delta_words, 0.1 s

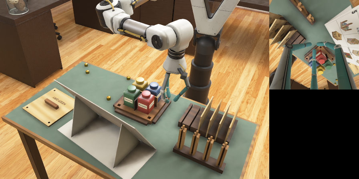R 147 685 800, 0 100 1, -97 0 26, 22, tips 0 -17 200, 15 9 200, -15 9 200. Base. Camera 1691, 0 62 78, 100 0 0

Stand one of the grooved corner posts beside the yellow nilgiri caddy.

R right 34 down 3 near 70 ccw 7t500500500i500500500m500500500 B500500500
